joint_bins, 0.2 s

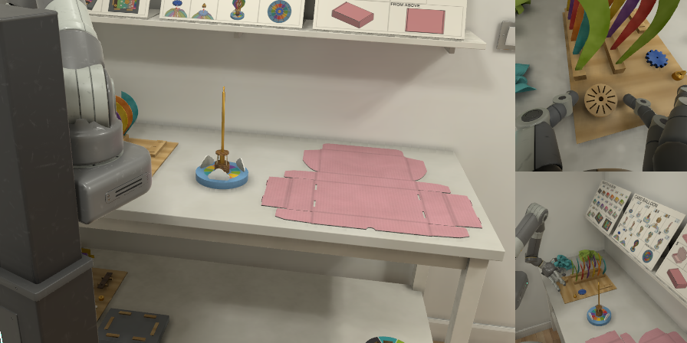R joints -50 50 31 129 -128 79 -130, 327 392 39, 72 5 -69, 11 -99 3, 80, tips 0 -53 176, 30 125 157, 0 50 178, -30 125 157. Torso joints 780. Base. Camera -609 -752 666, 80 45 -41, 51 -86 5

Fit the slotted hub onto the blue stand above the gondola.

127 131 126 127 126 128 130 134 128 128 128 128 128 128 128 128 128 128 128 128 128 128 128 128
